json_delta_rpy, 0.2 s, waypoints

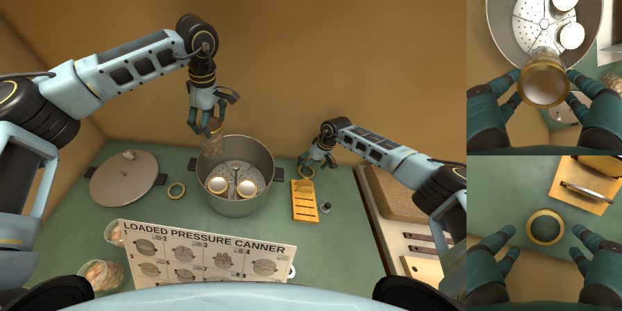R 537 -338 68, 0 0 -100, -21 98 0, 76, tips 18 -46 131, 19 46 131, -19 46 131, -19 -46 131. L 505 69 335, 0 0 -100, -90 44 0, 59, tips 19 37 130, 19 -38 131, -19 -39 131, -19 37 131. Base. Head 0 53. Camera 130 -1 682, 60 0 -80, 0 -100 0

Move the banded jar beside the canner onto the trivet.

{"right": {"position": {"x": 0.6, "y": 0.8, "z": 0.3}, "rotation": {"roll": 0.0, "pitch": -0.1, "yaw": 0.1}, "thumb": {"thumb_x": 0.0, "thumb_y": 0.2, "thumb_z": 0.0}, "index": {"index_x": 0.0, "index_y": 0.9, "index_z": -0.1}, "middle": {"middle_x": 0.0, "middle_y": 0.3, "middle_z": 0.0}, "ring": {"ring_x": 0.0, "ring_y": -0.8, "ring_z": -0.1}}, "left": {"position": {"x": 0.0, "y": 0.0, "z": -80.0}, "grip": 0.39, "thumb": {"thumb_x": -0.8, "thumb_y": -22.9, "thumb_z": -4.8}, "index": {"index_x": 0.0, "index_y": 37.5, "index_z": -10.5}, "middle": {"middle_x": 0.0, "middle_y": 38.1, "middle_z": -11.0}, "ring": {"ring_x": 0.0, "ring_y": -35.9, "ring_z": -9.9}}, "base": {"forward": -0.1, "left": -0.2, "turn_left": 0.0}, "head": {"pan": -0.1, "tilt": 0.0}}
